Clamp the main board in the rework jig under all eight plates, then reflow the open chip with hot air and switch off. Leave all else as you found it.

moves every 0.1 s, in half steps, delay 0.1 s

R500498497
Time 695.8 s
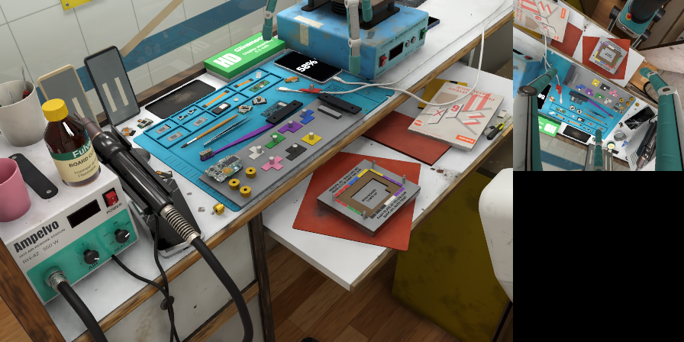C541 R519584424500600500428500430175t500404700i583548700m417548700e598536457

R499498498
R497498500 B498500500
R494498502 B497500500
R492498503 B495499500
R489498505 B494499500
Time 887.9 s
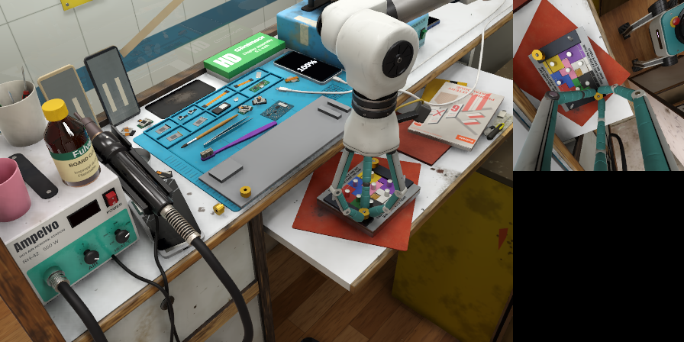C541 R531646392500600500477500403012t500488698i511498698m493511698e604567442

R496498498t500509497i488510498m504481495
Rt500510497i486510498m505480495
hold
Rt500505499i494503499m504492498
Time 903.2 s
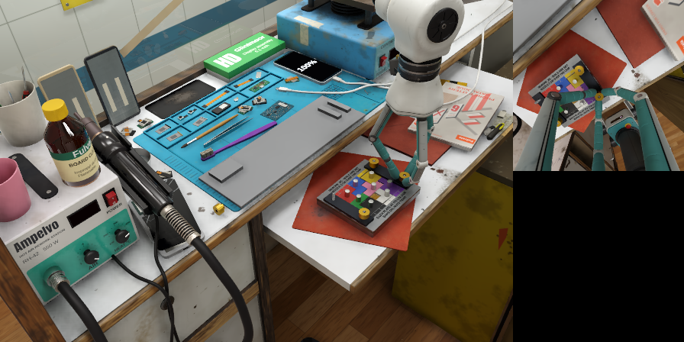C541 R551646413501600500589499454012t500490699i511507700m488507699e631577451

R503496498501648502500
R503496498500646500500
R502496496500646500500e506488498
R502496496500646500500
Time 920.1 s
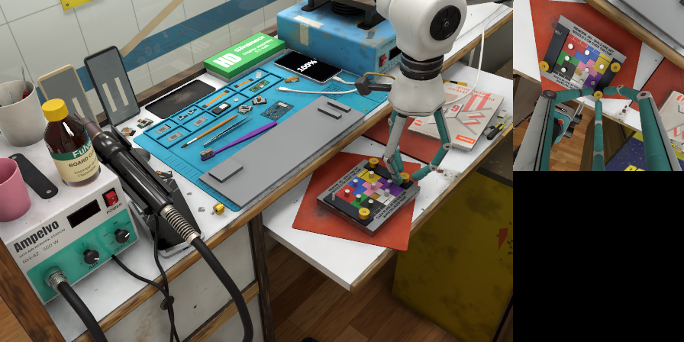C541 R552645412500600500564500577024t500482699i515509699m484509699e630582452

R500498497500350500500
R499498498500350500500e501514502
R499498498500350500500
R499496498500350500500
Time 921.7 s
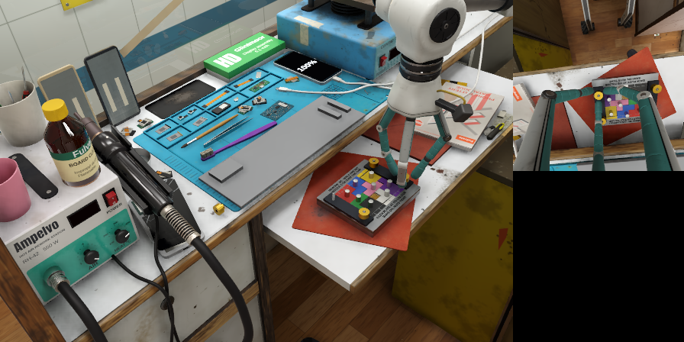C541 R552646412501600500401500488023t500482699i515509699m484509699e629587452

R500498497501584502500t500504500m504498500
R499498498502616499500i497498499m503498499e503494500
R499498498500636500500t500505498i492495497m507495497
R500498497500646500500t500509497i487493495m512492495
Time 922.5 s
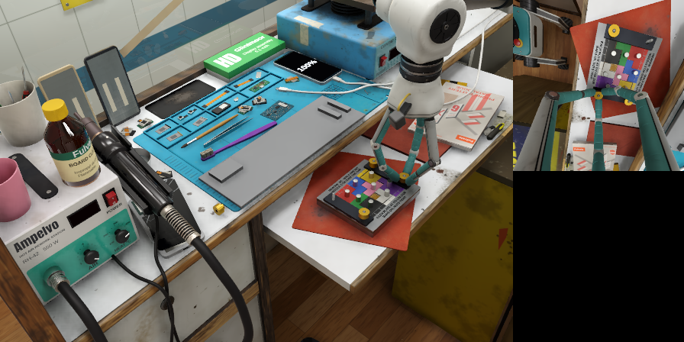C541 R552646412501600500466500594013t500487699i511506699m489506699e630585452

R499496498501650502500i487493495m512493495
R499496498500650500500
R499496498500650500500e504490499
R499496498500648500500
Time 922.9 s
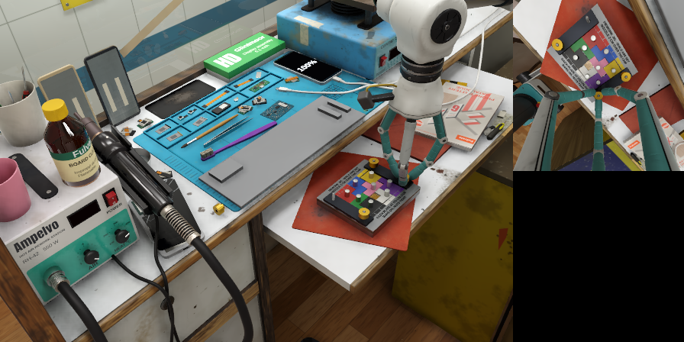C541 R552646412500600500548500588013t500487698i511506699m489506699e630583452

R499496498503648500500
R499496498503648500500
R499496498500650500500e506488498
R499496498500650500500
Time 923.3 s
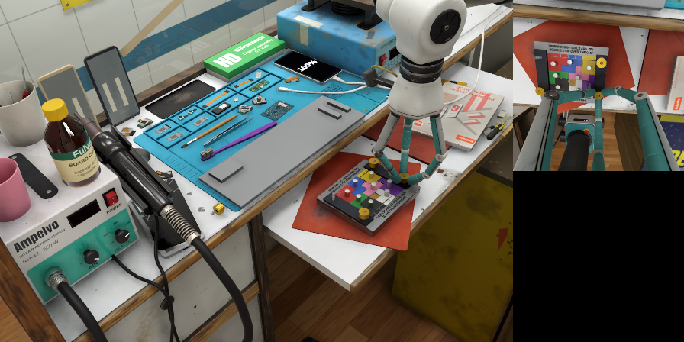C541 R552646412500600500598500521013t500487698i511506699m489506699e630581452

R500496497500650500500
R500496497502648499500
R500496497500648500500e506488498
R500496497501648502500
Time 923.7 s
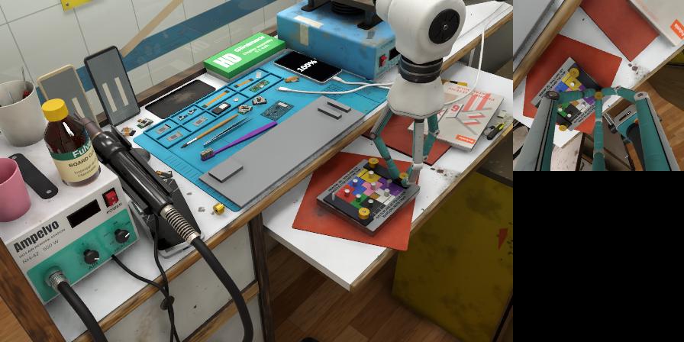C541 R551646412500600500586500449013t500487698i511506699m490507699e630579451

R500496497501648502500
R500496497500642500500t500507498i487498496m507492497
R500496497500602500500t500505498i489502497m504491497
R500496497500556500500i488504497m503489497
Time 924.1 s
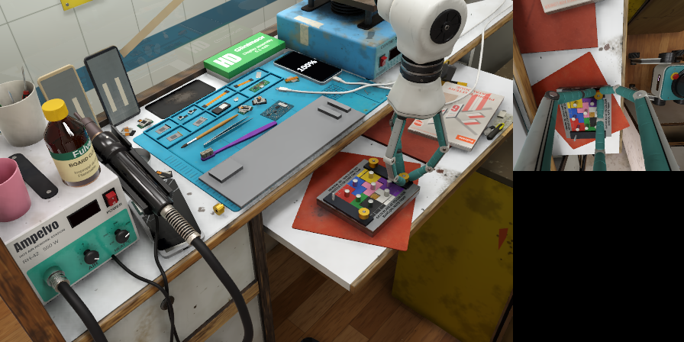C541 R552646412500600500510500401013t500488698i512502699m492510698e631577451

hold
Rt500506498i486504496m505487496
Rt500507498i485503496m506486496
Rt500508497i483502495m508485495
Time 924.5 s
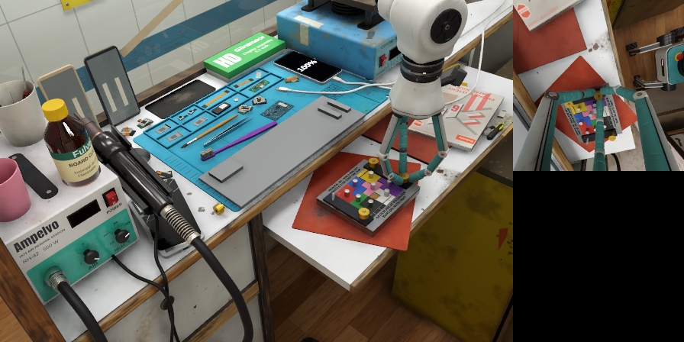C541 R552646412500600500495500400013t500487698i511504699m490509699e631577451

Rt500505499i494497498m504493498
Rt500501500i503496500m500501500
Rt500499500i504496500m499502500
Ri504496500m498502500
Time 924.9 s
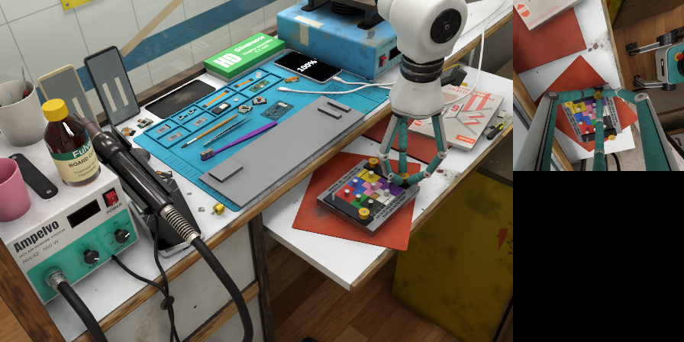C541 R552646412500600500495500400014t500486699i510508699m490509699e631577451

Rt500498500i503497500m498501500
Rt500499500
Ri501499500
Rt500501500
R500496497500490500500
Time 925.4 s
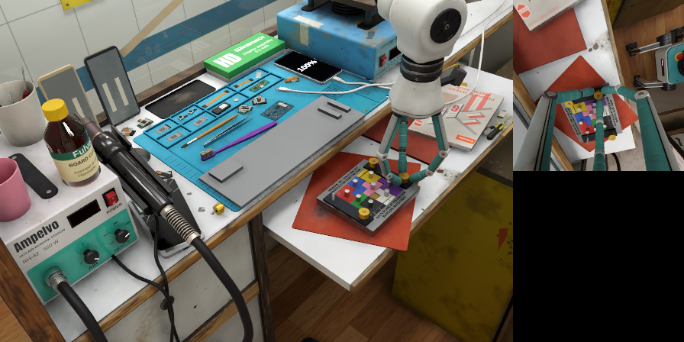C541 R552646412500600500495500400018t500484699i514504699m488510699e631577451

R500496497500468500500e499498498
R500494497500438500500i502502500m499500500
R499492498500406500500t500499500m498500500
R500494497500384500500i501502500
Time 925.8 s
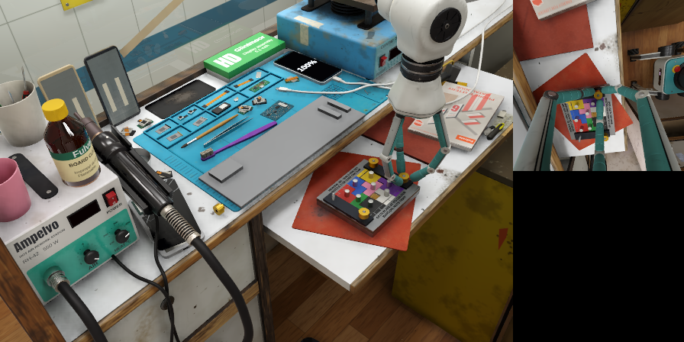C541 R552645412500600500517500401019t500485699i515505699m488510699e631576451

R500496497502370499500t500499500
R500502497502366499500t500498500i500502500m499499500e500514503
R500504497500364500500m498499500
R499506498500388500500t500499501m498499501
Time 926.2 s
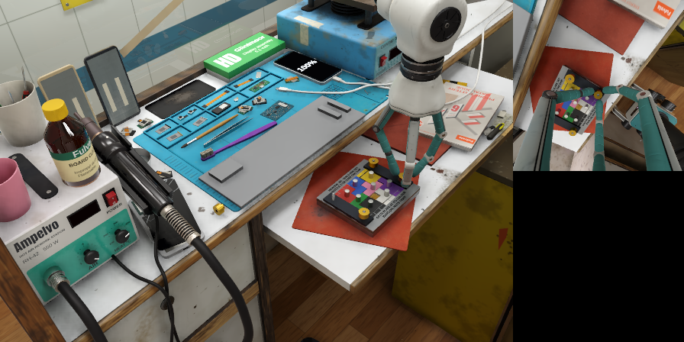C541 R552645412500600500578500438022t500483699i516508699m486510699e631579451

R499504498500430500500t500499501i500501501
Ri500501500
R499498496500490500500
hold
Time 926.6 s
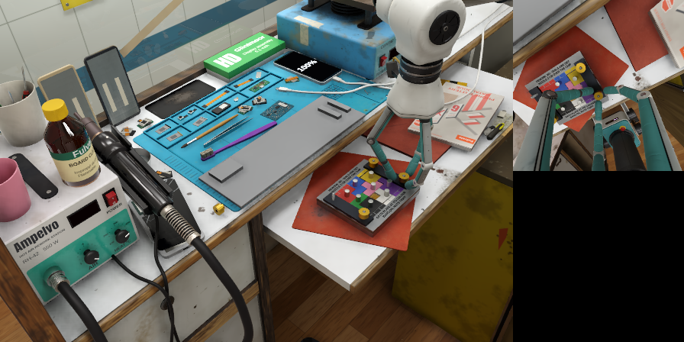C541 R552646412500600500596500473024t500482700i516509700m484509700e630580452

hold
R500498497500504500500t500503500i498499500m503498500
R499498496500508500500t500505500i496498500m505497500
R499498496500518500500t500505500m505497500
R499498496500532500500t500506500i496498500m505497500
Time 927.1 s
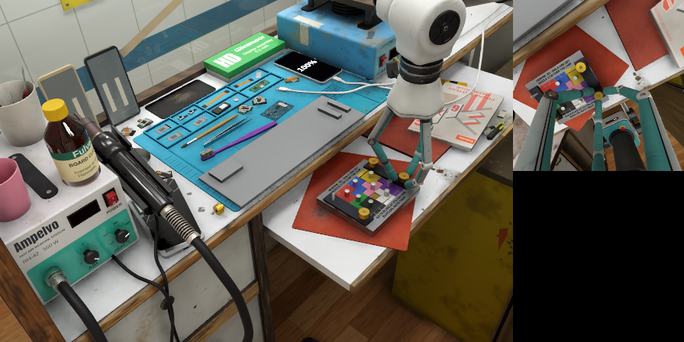C541 R552646412500600500596500472018t500485700i514508699m487508700e630580452

R498496497500558500500t500500499i500501500m505497500
R498496497500582500500t500503499i498499499m502499499e504492499
R499498498500598500500t500511496i487494495m510493495
R499498498501606502500t500518494i477488491m519488491
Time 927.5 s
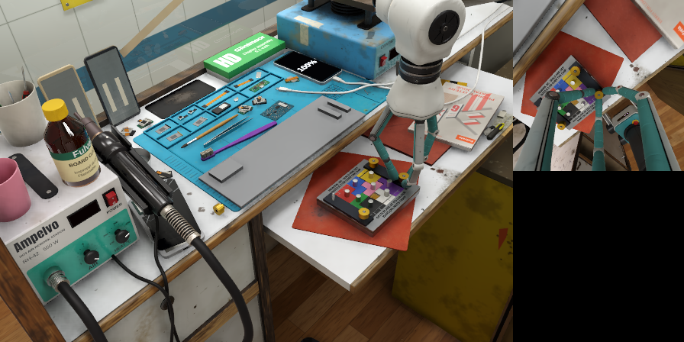C541 R551646412500600499585499447015t500486700i514508700m491506700e630580451

R500498500500608500500t500522491i472484487m524483487
R500496500500604500500i473486488
R500496500502574499500i472488488m519480488
R502496499502538499500i471491488m516477489
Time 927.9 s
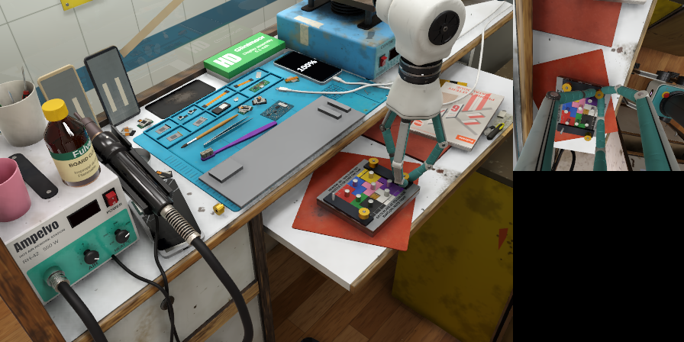C541 R551646412500600499539500408012t500489699i514504699m496510698e631578451

R503496498502492499500i470492488m515476489e503498500
R503496498500462500500e506500501
R503496498500460500500i469493488m514475489
Ri469492487m515474489
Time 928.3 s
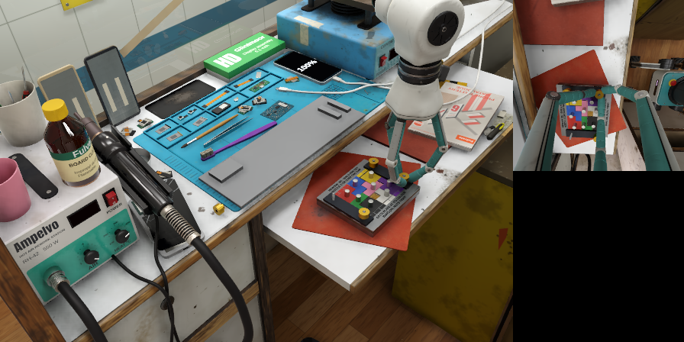C541 R551646412500600500532500405011t500489699i514505699m495509698e630578451

hold
hold
R502496499i472488488m518475488
Rt501519493i473487488m523488489
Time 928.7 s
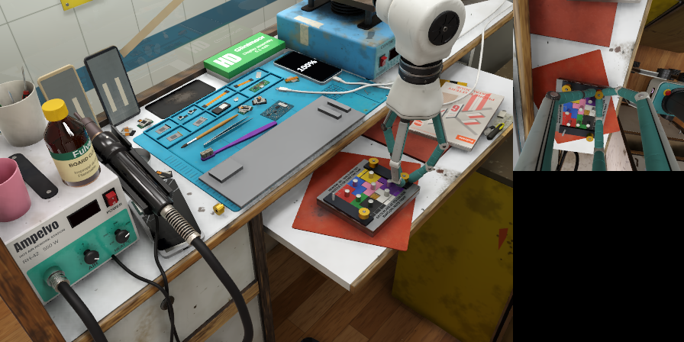C541 R551646412500600500542500409011t500489698i511508699m490499699e631578451

Rt501517494i476483488m521502492
Rt500509497i488491495m511500496
Rt500499500i501500500m501499500
Ri502501500m501500500
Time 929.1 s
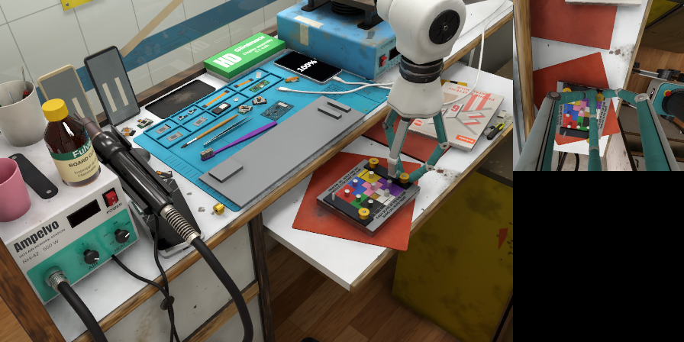C541 R552646413500600500542500409010t500490698i508510699m493490696e631577451

Rt500499500m501501500
Rt500499499i501501499m501502499
Rt500499499i501501500m500502499
Rt500497500i505501500m494509501
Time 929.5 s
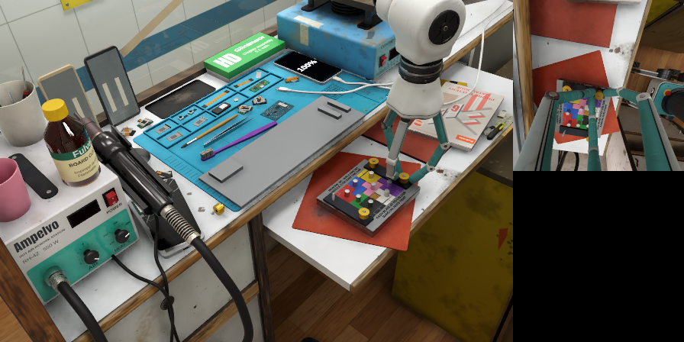C541 R551646412500600500542500409016t500487698i512511699m490490696e631577451

Rt500497501i505500501m492510503
Rt500497501i503499501m496513503
Rt500498501i500498500m499510502
R500496497500488500500i499498500m500507501
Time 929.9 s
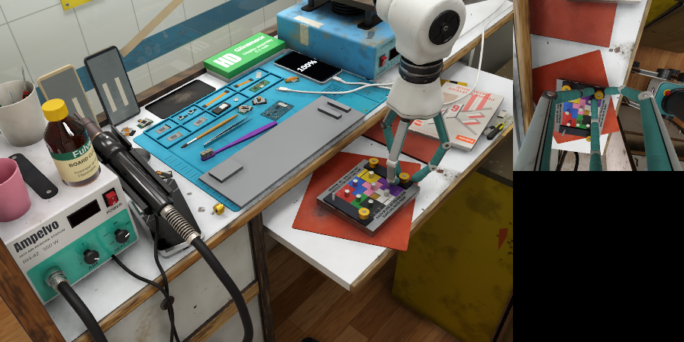C541 R551646412500600500542500409022t500483699i516511699m484501698e631577451

R502494499500468500500
R502492499500440500500t500499500m500502500
R502492499500414500500
R500496497500396500500m500501500
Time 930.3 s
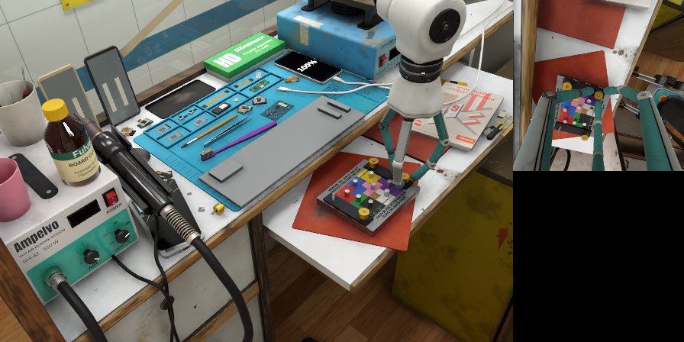C541 R551646412500600500555500417023t500482699i516509699m484508699e631578451

R500502497500386500500e501514502
R500504497500402500500
R500502497500438500500
hold
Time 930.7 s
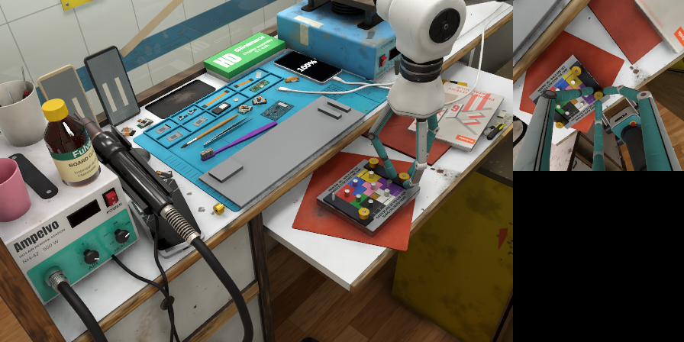C541 R552646412500600500593500463024t500481699i516509699m484509699e631580452

hold
R499498498501498502500
hold
hold
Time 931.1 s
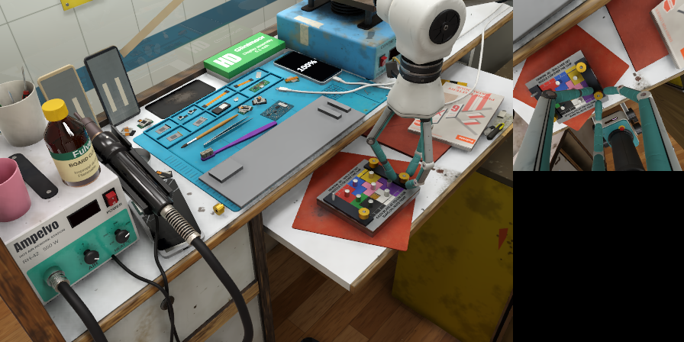C541 R552646412500600500597500474024t500481699i516509699m484509699e631580452

R500498497500502500500t500502500i498499500m502499500
R499498496500508500500t500505500i496498500m504498500
R499498496500518500500i496498500
R499498496502532499500t500505500i496497500m504498500
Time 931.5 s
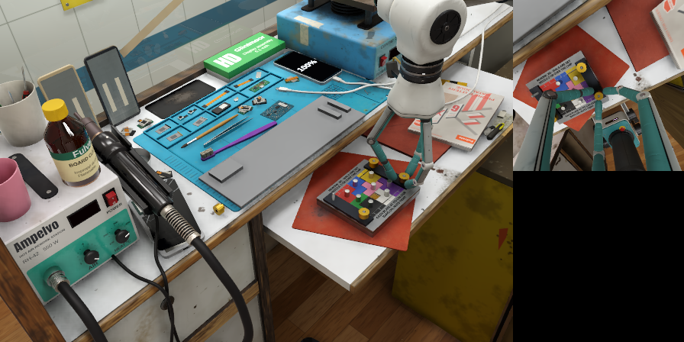C541 R551646412500600500596500473019t500484699i514508699m486508699e631580452

R499498496502558499500t500505500i500499500m504498500
R499498496500582500500t500501500i498499499m500499500
R498498497500598500500t500507497i488494495m509494496e506494501
R499498498500606500500t500513494i479490491m516490492
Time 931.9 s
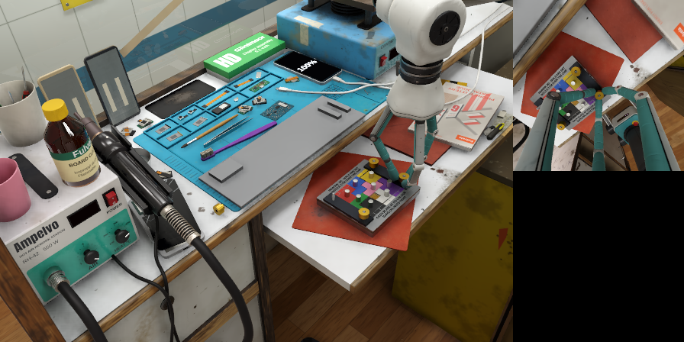C541 R551646412500600500585500447015t500487700i514507700m489507700e630580451

R499498498500608500500t500512495i481493493m514492494
R499496498500604500500t500513495i478495492m515489493
R500496497500574500500t500512496i476498492m513486493e504492499
R500496497500538500500t500514495i473499491m514482492
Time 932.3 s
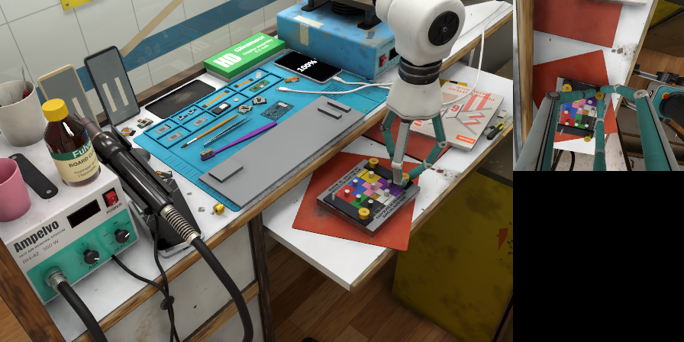C541 R551646412500600500540500408012t500489698i514501699m493510698e630578451

R502496496500492500500t500516494i470500490m517479490
R504496495500462500500t500517493i467499488m521481488
R503496493500460500500t500516494i466500488m523485489
R503496493m524487489
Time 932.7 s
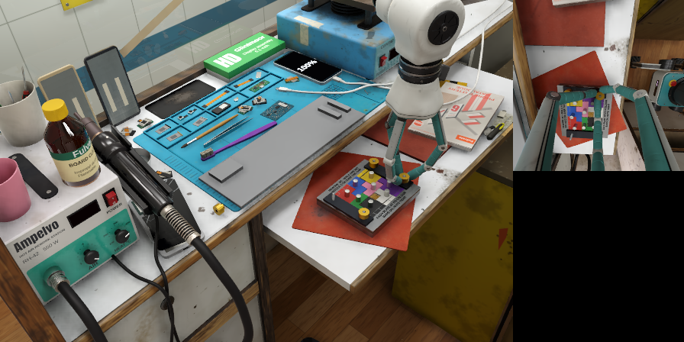C541 R551646413500600500532500405010t500491698i513501699m489503698e631577451

Ri467499488m525488488
hold
Rt500515494i467499488m526489488
hold
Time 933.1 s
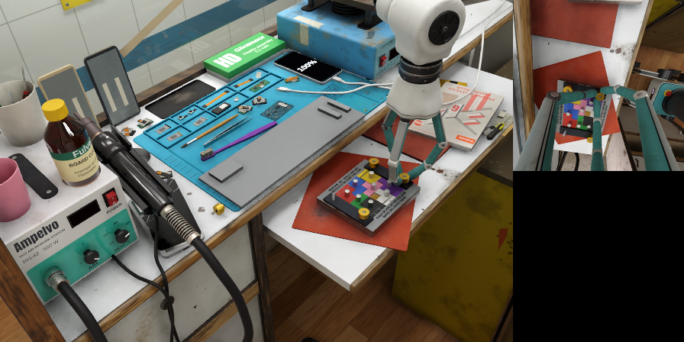C541 R551646413500600500542500409010t500491698i513503699m489503698e631578451

Rt500507498i484497495m514494495
Rt500500501i500499500m500499500
Rt500499500i501501500m499500500
Rt500499499m499501500
Ri500502500m498502500
Rt500499500i501502500m498502500
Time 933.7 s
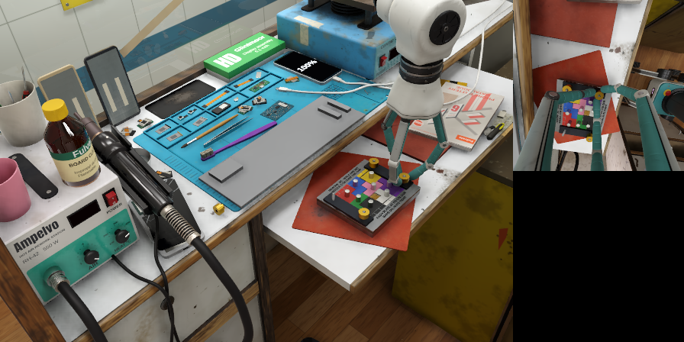C541 R551646412500600500542500409015t500487698i515503699m487503699e631578451

Rt500499500i501502500
hold
Rt500500499
hold
R496480498
R491448494
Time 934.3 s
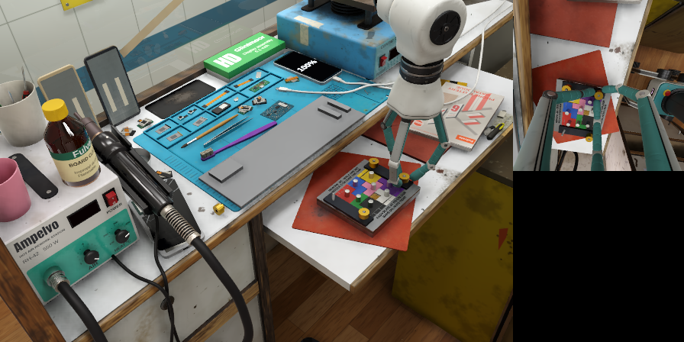C541 R551646412500600500543500409019t500486698i516505699m485505699e631578451

R473412490500504500500
R450388482500506500500t500498501i500502500m499502500
R415396470500510500500t500497501i500503500m499503500e413442471
R381428460502510499500t500497501
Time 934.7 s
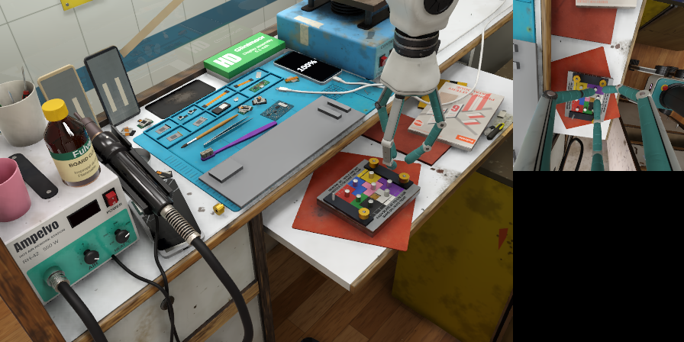C541 R546633411500600500541500409020t500485698i516507699m485506699e627573450

R356462453502512499500t500498501m500502501
R344486449500510500500i500501500
R341496449501512502500
R342498448501512502500
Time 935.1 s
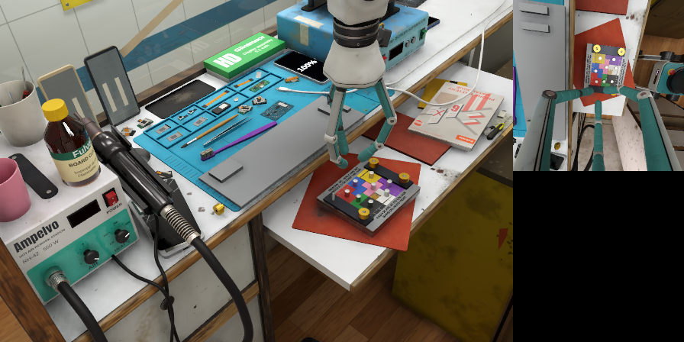C541 R523626404501600500535499406024t500482699i516509699m484509700e605566442

R342498448502512503500
R341498449501510502500
R344500449502510503500
R349500450502510503500
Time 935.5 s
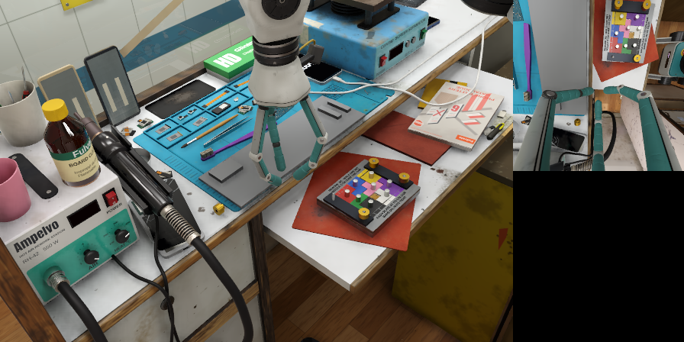C541 R496626396501600500528499404024t500482699i516509699m484509700e581565428

R371510457502510503500
R402526469501508504500
R437532481500506503500
R469524490
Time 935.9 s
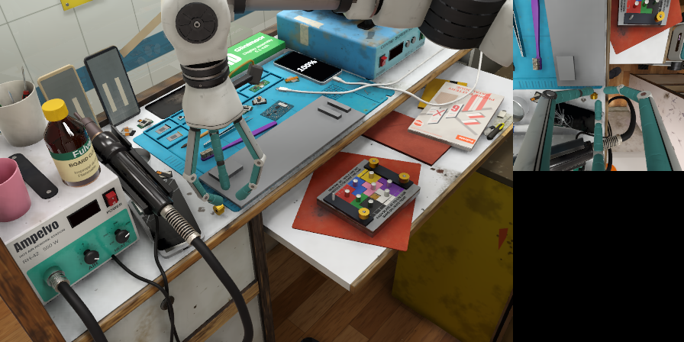C541 R475629389501600500523500403024t500482699i516509699m484509700e562568410

hold
hold
R502498499501500502500
hold
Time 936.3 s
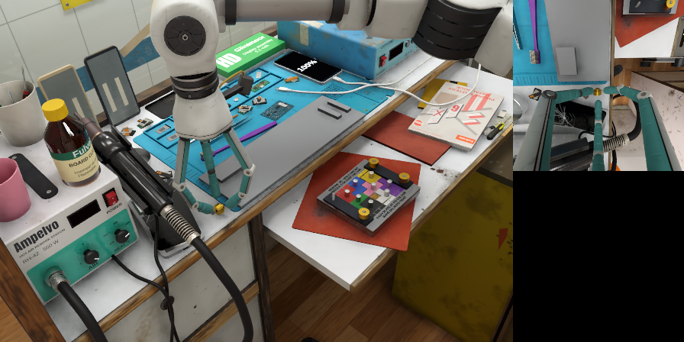C541 R472631388500600500522500403024t500482699i516509699m484509700e560570406

R502498499
R501506502
R501516502
R501520502
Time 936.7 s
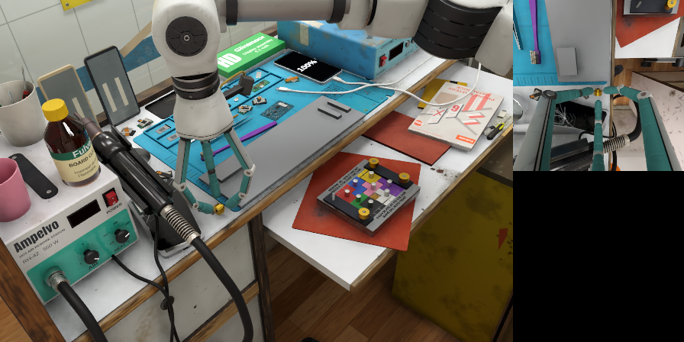C541 R473631389500600500522500403024t500482699i516509699m484509700e560570407

R500518500
R500512497
R500508497
hold
